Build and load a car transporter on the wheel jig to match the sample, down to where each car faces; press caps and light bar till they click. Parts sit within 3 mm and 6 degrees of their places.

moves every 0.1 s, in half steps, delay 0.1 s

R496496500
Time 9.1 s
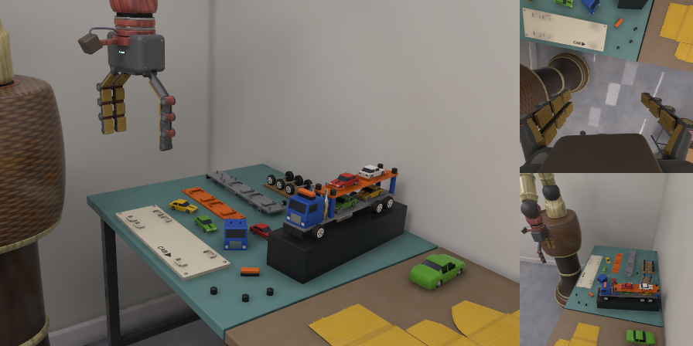C520 R452565463499600500576500435132e394418501

B500498500
B499494500
B497487500
B495480500
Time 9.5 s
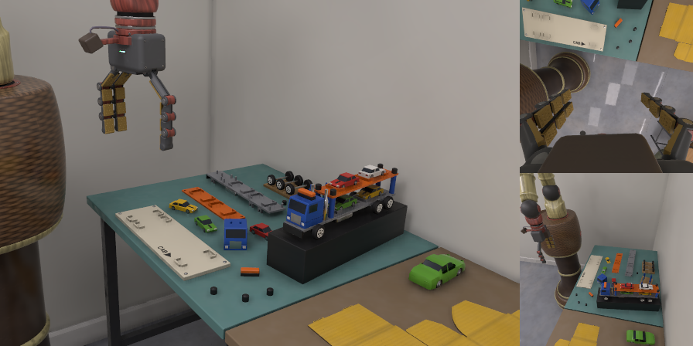C520 R453565462499600500576500435132e394418501

B494474500
B493469500
B492464500
B491459500
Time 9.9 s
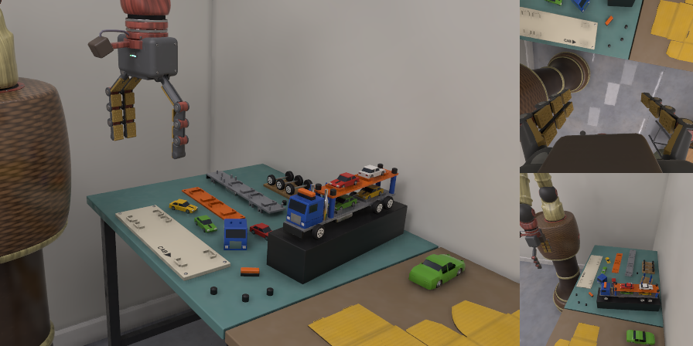C520 R459565454499600500576501435132e401418492

B491456500
R498498500 B490454500
B490452500
B490451500
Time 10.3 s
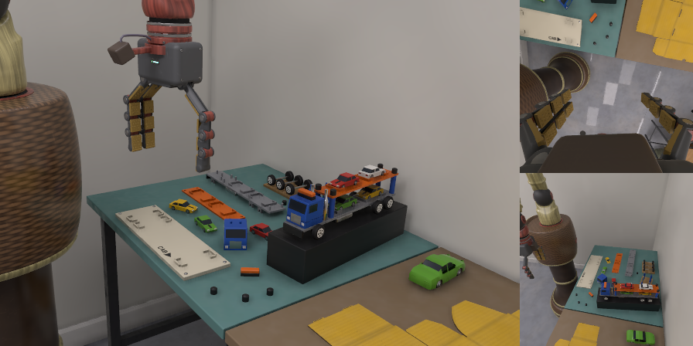C520 R472565438499600500576501435132e411418478

B490452500
B490454500
B490457500
B491461500
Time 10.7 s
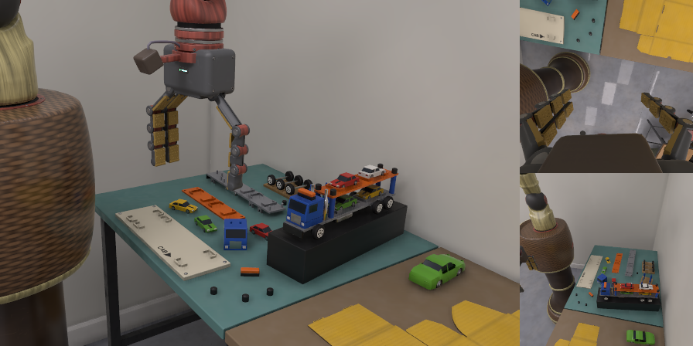C520 R483565424499600500576501435132e424418462

B492465500
B493469500
B495475500
B496482500
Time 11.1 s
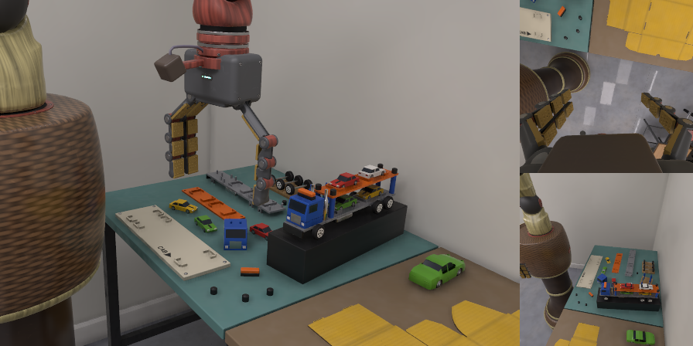C520 R491565411499600500576501435132e432418450

R496496502 B498489500
B499495500
hold
hold
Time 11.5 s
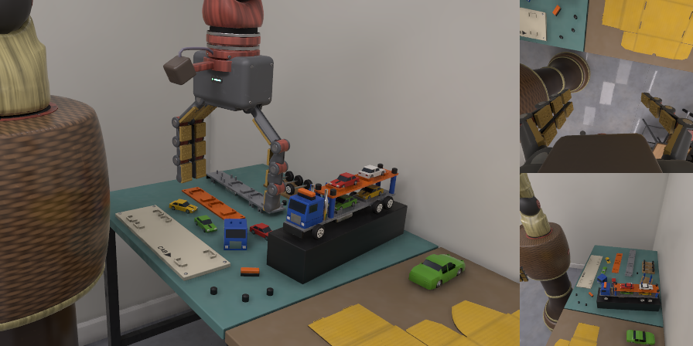C520 R495565407499600500576501435132e436417446

hold
hold
R500488506500500500460
R499478520500500500460
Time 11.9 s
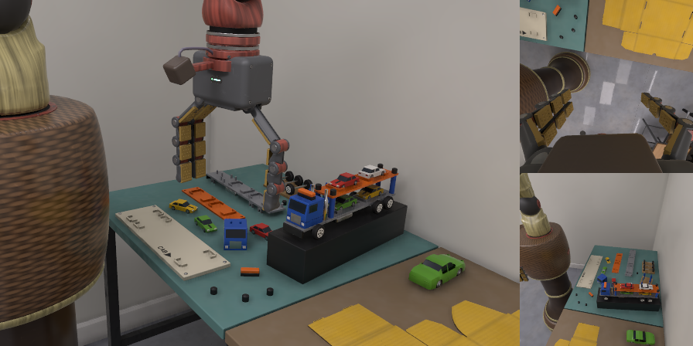C520 R495565407499600500576501435132e436418445

R502480548500502500460
R508494574500504500500
R515508601500506500460
R516520617500510500460
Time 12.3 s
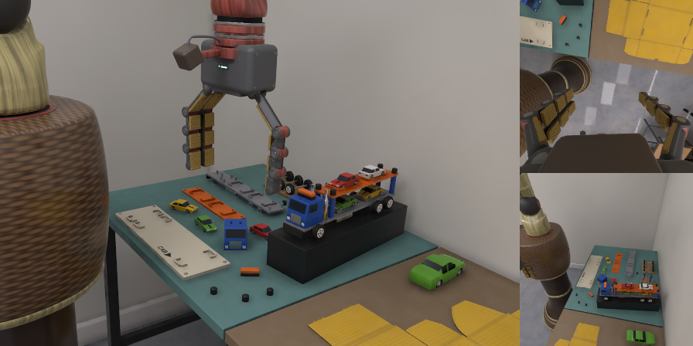C520 R496562416499600500575500434125e435415451

R516530627502518500460
R518534629502524498460
R516536629502528498460
R516536629502534498460
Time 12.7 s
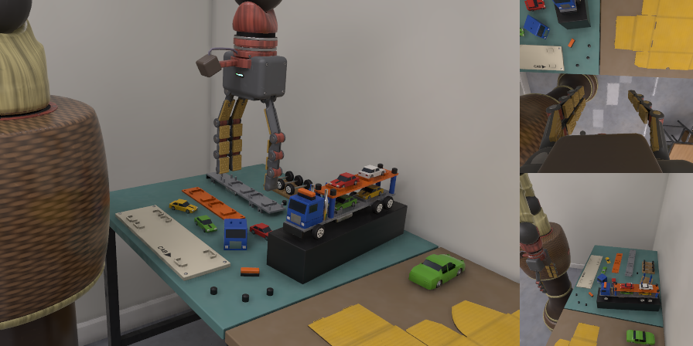C520 R501570445499600499565500424085e439416461

R518536629504538498460
R518536629504542500460
R518536629504542500463
R518536631502542498500
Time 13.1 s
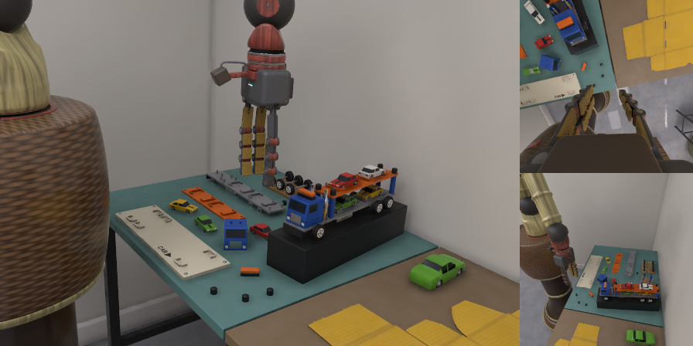C520 R505578471499600499541500409049e447421472

R516538631502542498500
R516536629504544498500
R516536629504544498500
R518536629504544498500
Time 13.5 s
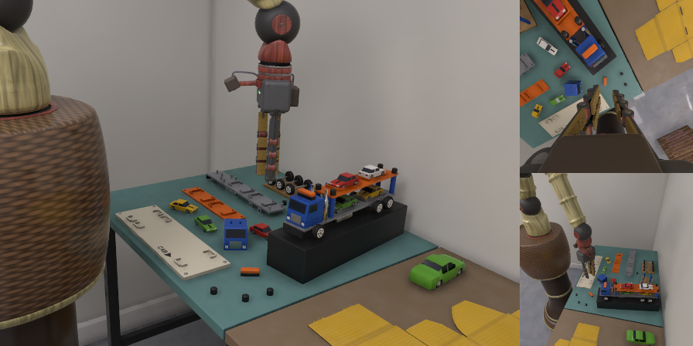C520 R509586498499600499512499401026e454427486

R518538631502542500500
R518538629502542500500
R518536629504544498500
R518536629504544498500
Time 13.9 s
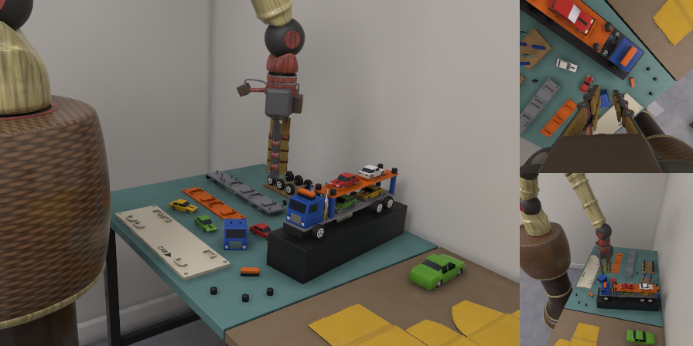C520 R513594525499600499481499402026e460436502

R518536631504544498500
R518536631502544498500
R518536631502544498500
R518536629504542498500
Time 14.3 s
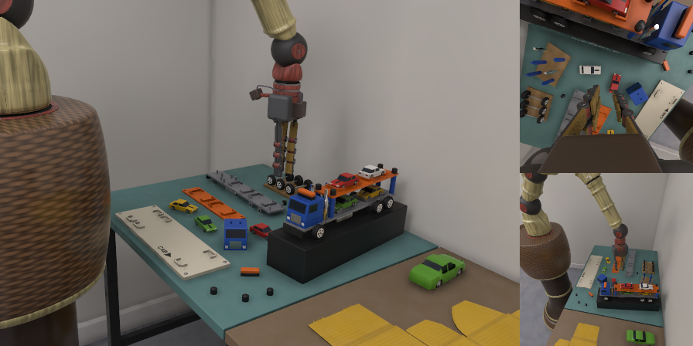C520 R518603551499600499452499412026e464447518

R518536629504540498500
R518536629502536498500
R520538629502530498500
R520540627504526498500
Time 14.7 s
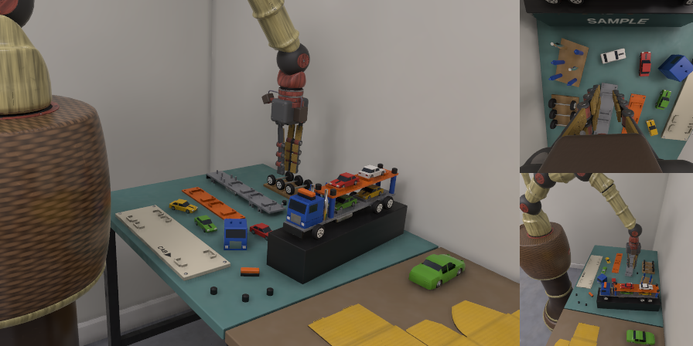C520 R522611578500600499430499428026e466461534

R518540619504520498500
R517536609502514498500
R513534588502508498500
R510532568
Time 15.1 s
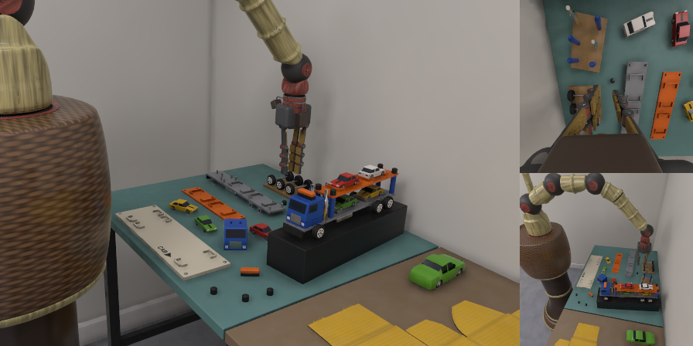C520 R526619602500600499422499438026e466479547

R507528542504502498500
R505522524
R502512510
hold
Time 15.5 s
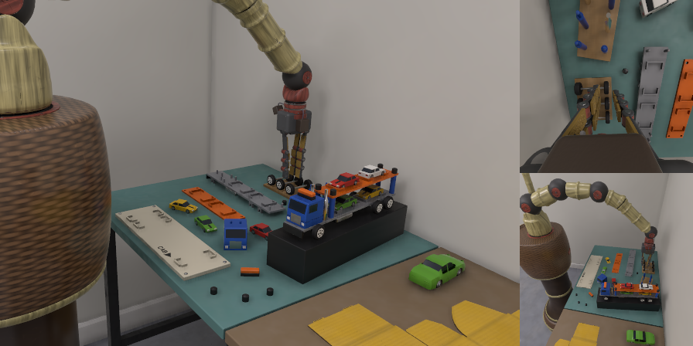C520 R527626611500600500421500439026e466491552

R500496498
hold
hold
hold
R498496496
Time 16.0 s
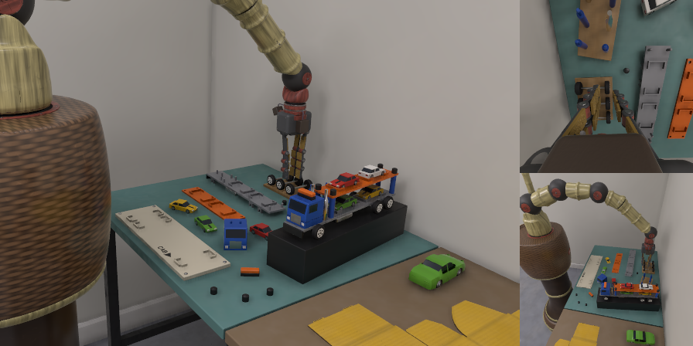C520 R527626611500600500421501439026e466492552

R498494494
hold
hold
hold
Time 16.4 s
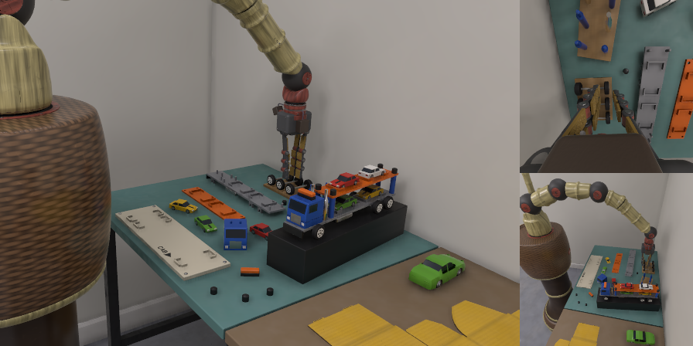C520 R527626611500600500421501439026e466491552

hold
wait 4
R500506496
R500518494498500502500
R500536494
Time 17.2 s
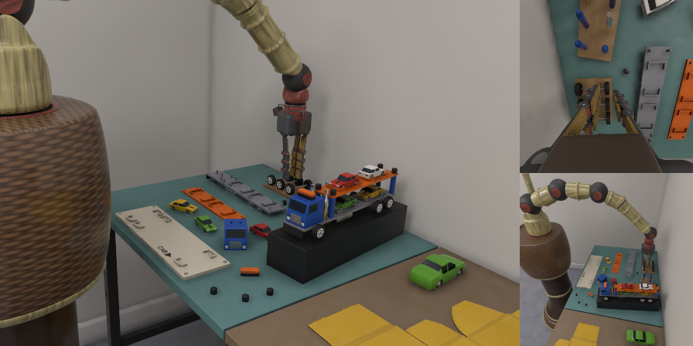C520 R527627611500600500421501439026e467492552

R498544496
R498540496
R498526496
R498510496
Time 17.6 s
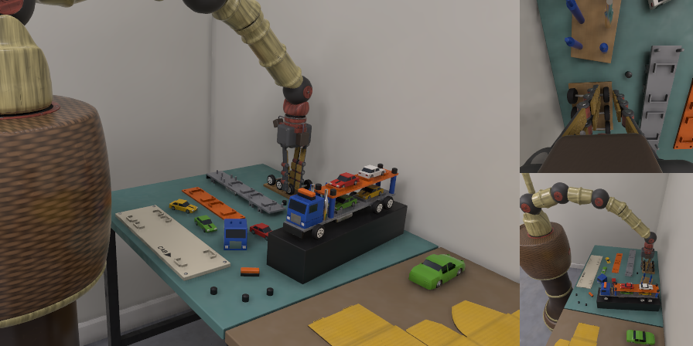C520 R528636610499600499421499439026e468500552

hold
hold
hold
hold
R498496500500500500474
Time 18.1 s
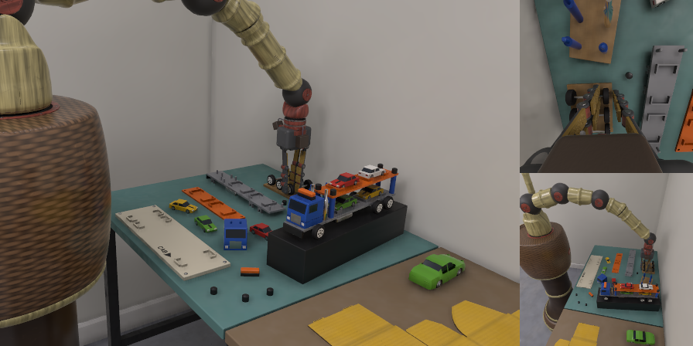C520 R527637610500600499421499439026e468502552

hold
R498496498
hold
hold
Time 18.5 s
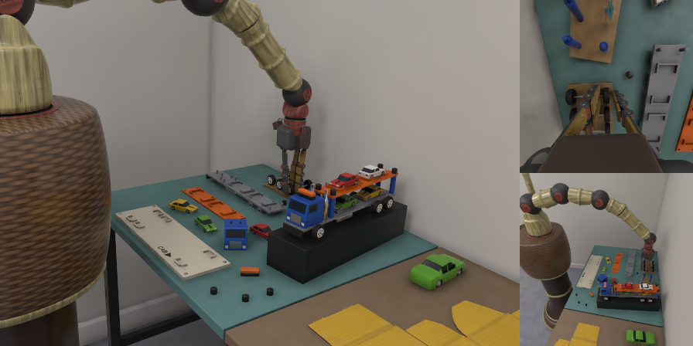C520 R527637610500600499421499439023e468502553

hold
hold
hold
R498494498
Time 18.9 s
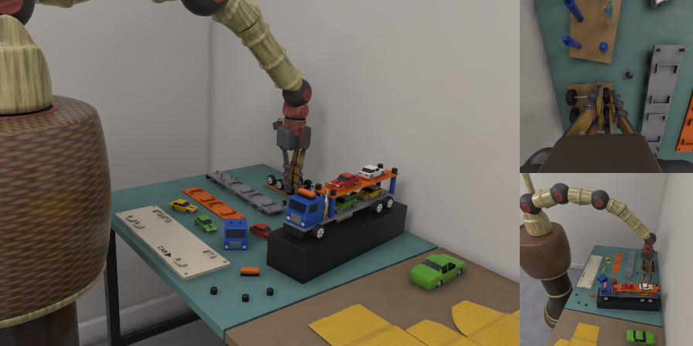C520 R527637610499600499421499439011e468502552

R498482498
R496464496
R486444492
R473436483
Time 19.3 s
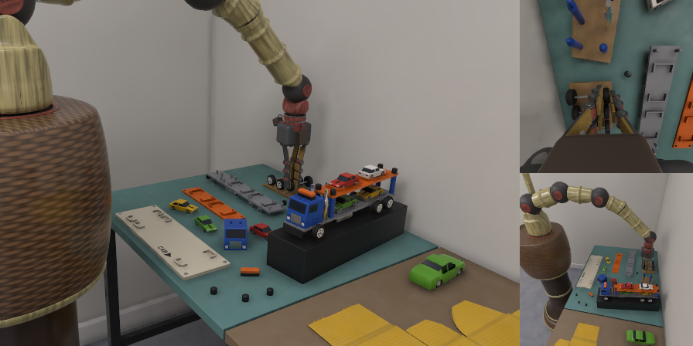C520 R527634610500600500421499439011e467499552

R451440470
R429450458
R408466447
R396478441
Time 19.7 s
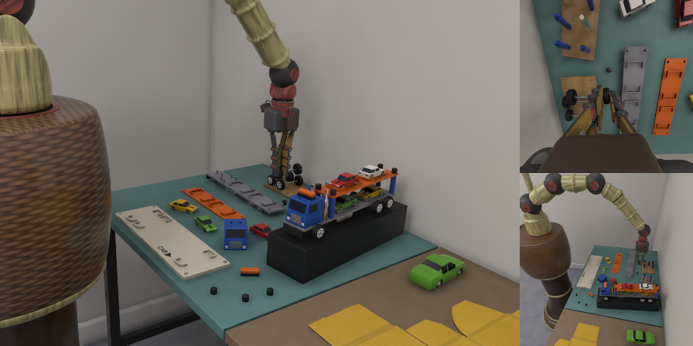C520 R516622604500600500421500439011e463480550

R386494434498502502500
R382502432
R382508430
R382510430
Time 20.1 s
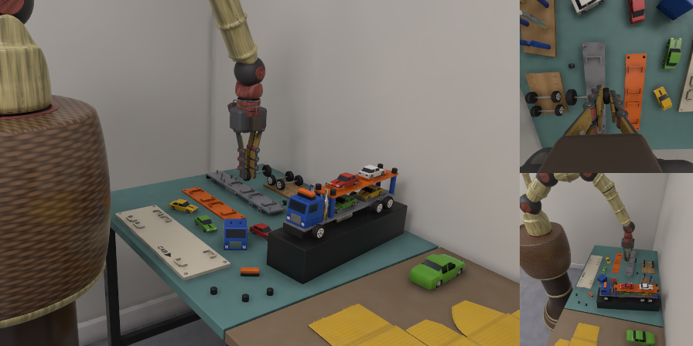C520 R492621591500600500420500440011e454465547

R382512430
R382512430
R382510430
R382510430
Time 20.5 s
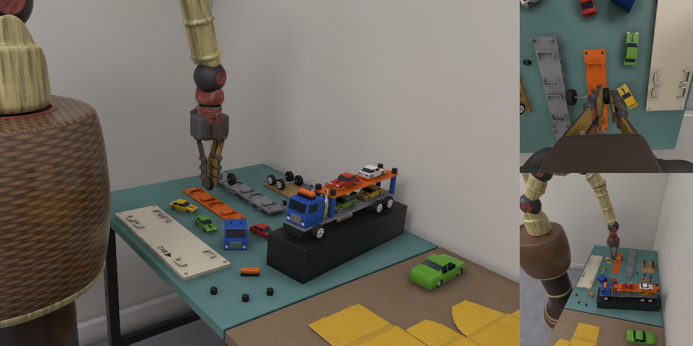C520 R467624577500600500420500440011e444457546

R382512430
R384514432500502502500
R394514439
R408514445
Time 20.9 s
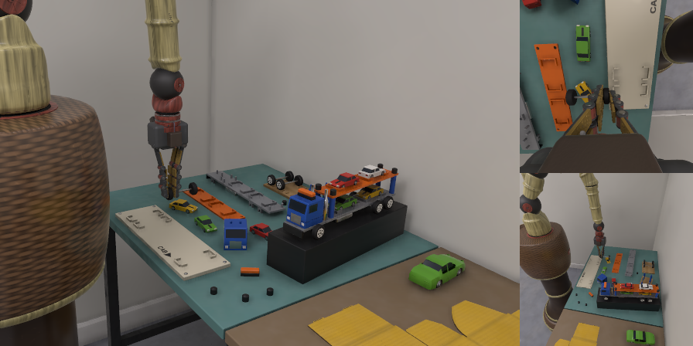C520 R443627563500600500420500440011e434454547

R423516452
R435518458500500500500
R451518470
R467518481
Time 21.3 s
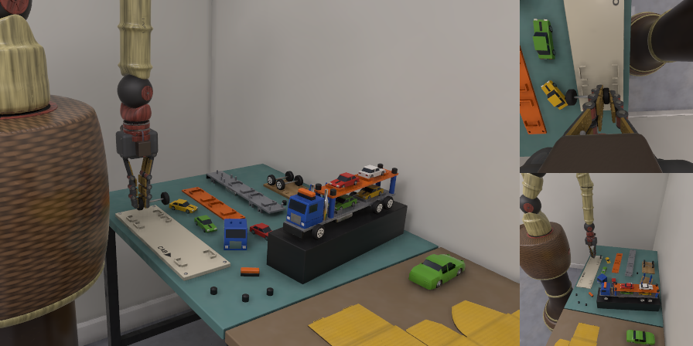C520 R427631554500600499420500440011e426457550

R484512489
Re520512553
hold
R500498496
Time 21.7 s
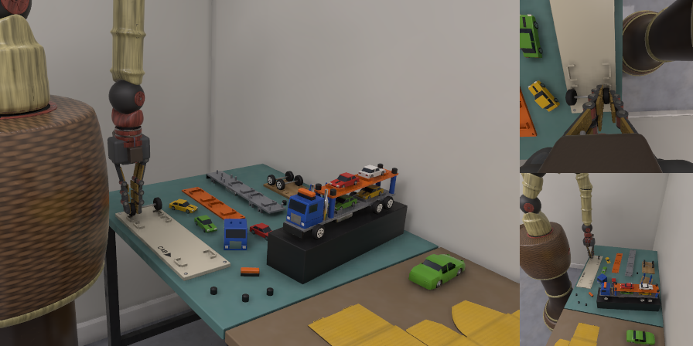C520 R424633553500600500420500440011e424460551

hold
hold
hold
R500496498
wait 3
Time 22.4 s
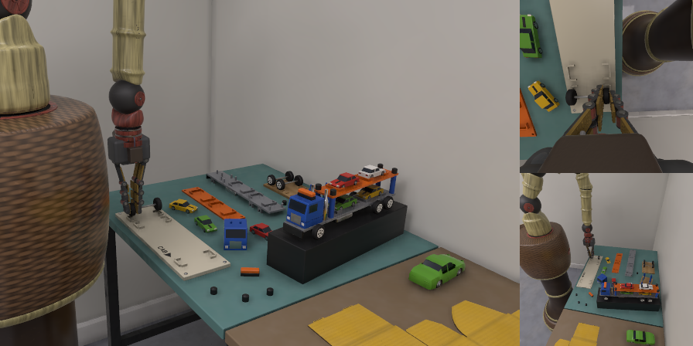C520 R424633552500600499420500440011e424460551

R500498496
R502500496500498500500
R502502496
R502504496
R500506496
R500506496
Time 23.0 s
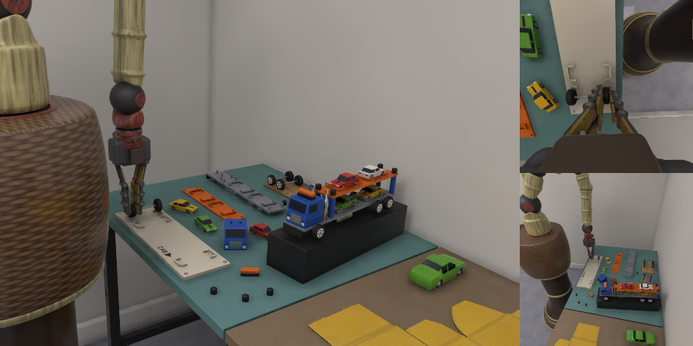C520 R424634552500600499420499440011e424461551

R500504498
R500504498
R500504498
hold
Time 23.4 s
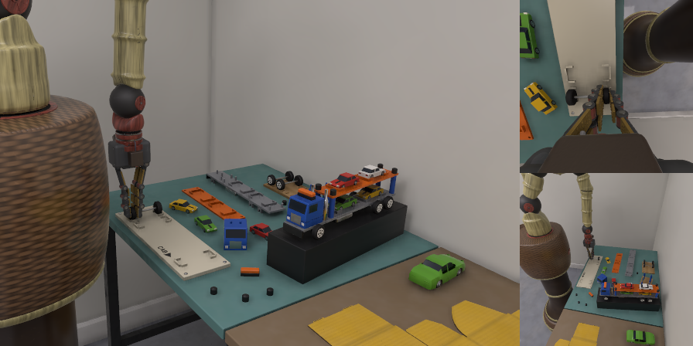C520 R424636552500600499420499440011e425462552

R500498498
hold
hold
hold
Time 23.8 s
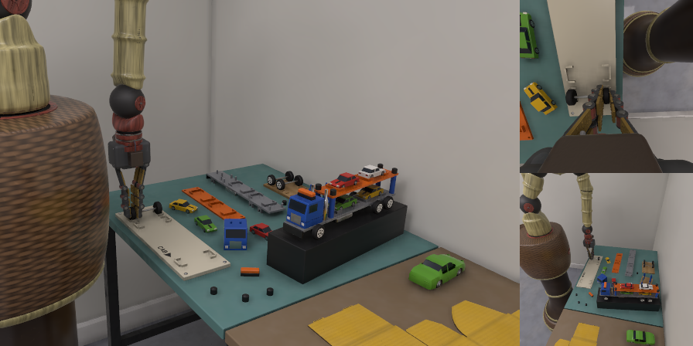C520 R424636552500600499420499440011e424462552

hold
hold
R502498498500500500510
hold
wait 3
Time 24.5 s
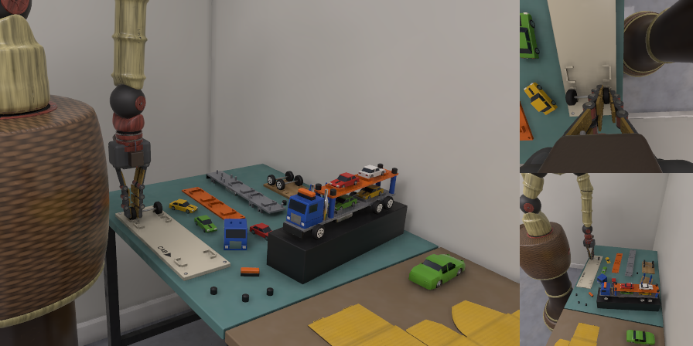C520 R425636552500600499420499440012e425462552

hold
hold
hold
R500490498
R500478498
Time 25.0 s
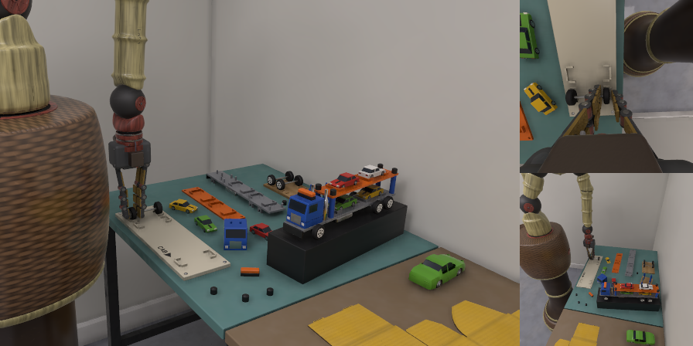C520 R425636552500600499420499440021e425462552

R500464498
R500456496
R510456504
R527460519
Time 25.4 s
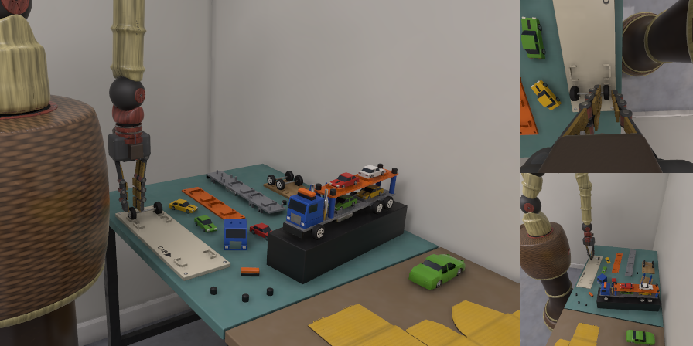C520 R425630552500600499420500440021e423456549

R553468536
R576474550
R592480561
R600486567
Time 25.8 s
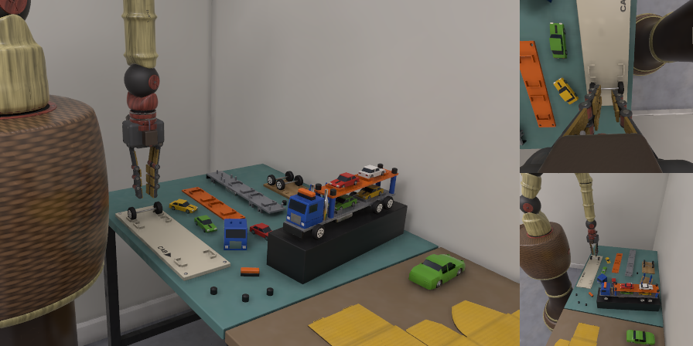C520 R434624559500600499420499440021e428451546

R602490569
R604490573
R604490573
R604492571
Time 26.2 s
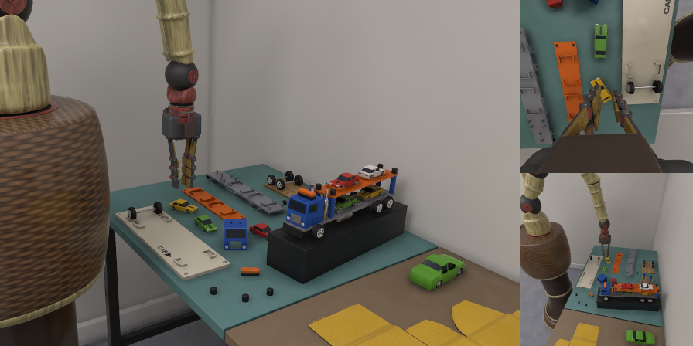C520 R456622574499600499420499440021e437453547

R604494571
R606494571
R606494571
R604494569
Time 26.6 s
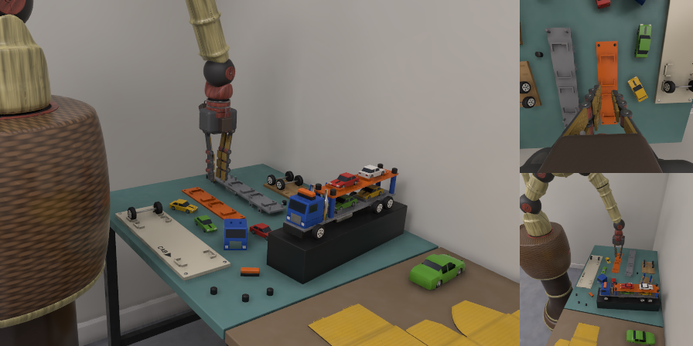C520 R477621589499600499420498440021e446460549

R602494569
R604494571
R600498567
R590500563
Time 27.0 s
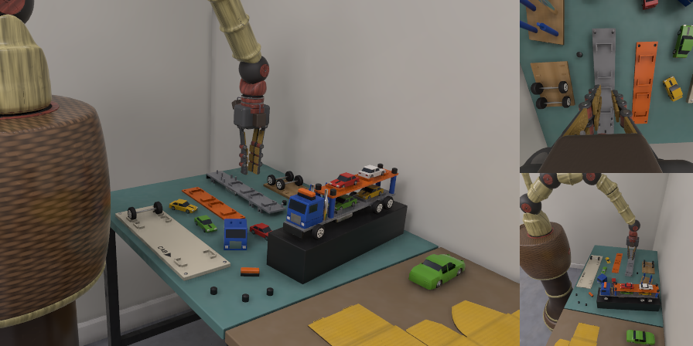C520 R499621604499600498420498440021e454472552

R576504552
R565506544
R547512530
R529514519
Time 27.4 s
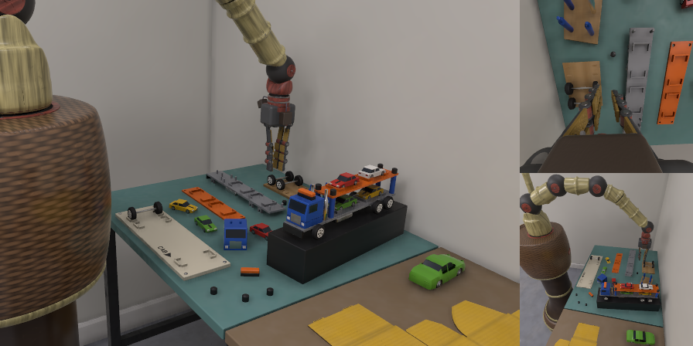C520 R516622616499600498420498440021e461487555

R514512508
hold
hold
hold
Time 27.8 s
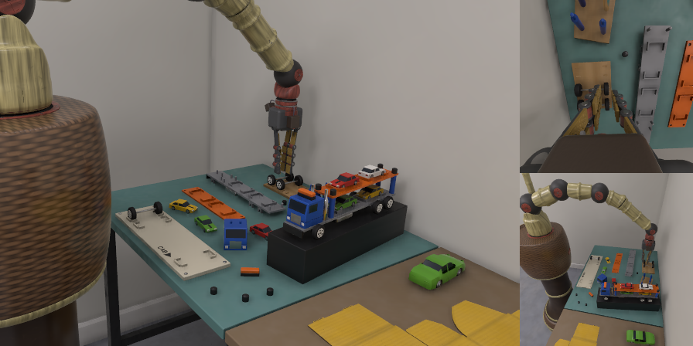C520 R521625619499600499420499440021e462494556

hold
hold
hold
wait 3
R498508496500498500505
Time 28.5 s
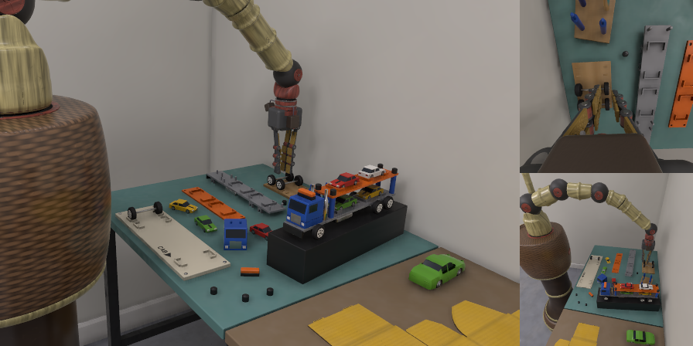C520 R521625619500600499420499440021e462494556

R498522498
R498538496
R500544498
R498540496
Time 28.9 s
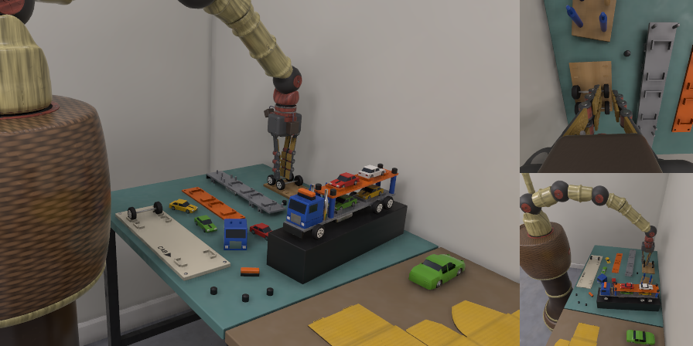C520 R521630619500600499421499439021e463498557

R498530496
R498512496
R498502496
hold
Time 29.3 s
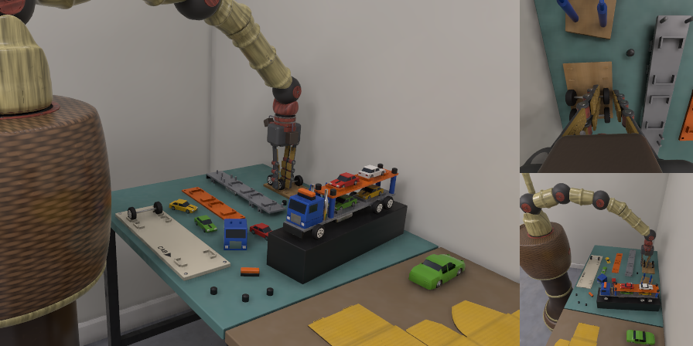C520 R521637619500600499421499439026e463504557

hold
R498496498502500500474
Re496538496
Re496540496
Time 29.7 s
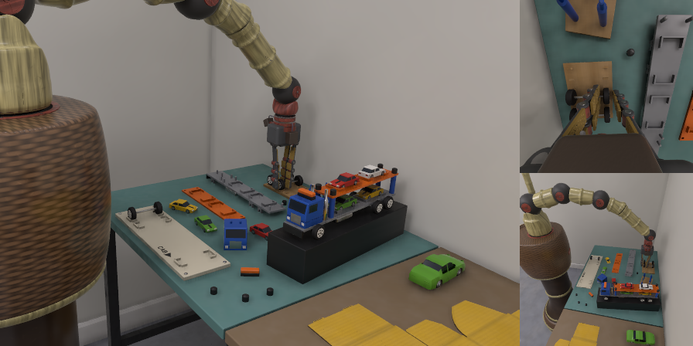C520 R521637619500600499421499439026e463504557

hold
hold
hold
hold
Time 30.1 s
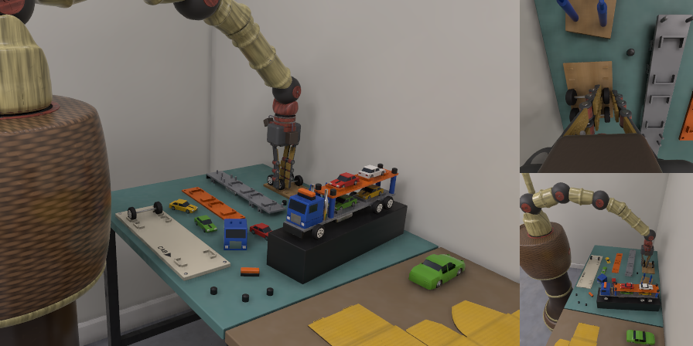C520 R521637619500600500421500439016e463504557

Re496538498
Re496538498
Re496538498
R500494496
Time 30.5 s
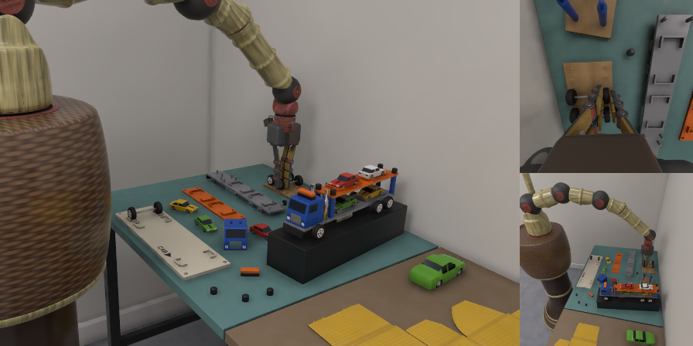C520 R521637619500600500421500439011e463504557

R498482496
R496466492
R485450480e490470490
R471444459
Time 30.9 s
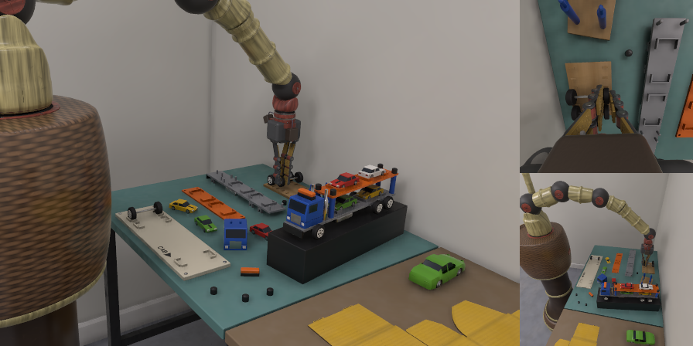C520 R520633619500600500421500439011e463501556

R452448436
R439460416
R427476402
R421486395
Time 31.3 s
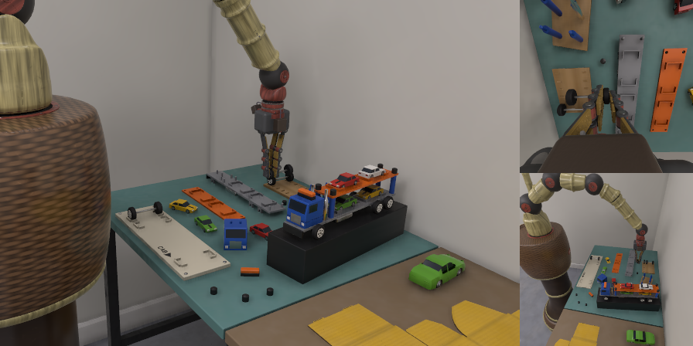C520 R510624605501600501421501439011e458482551

R415492393
R413496393
R409496399
R403496403
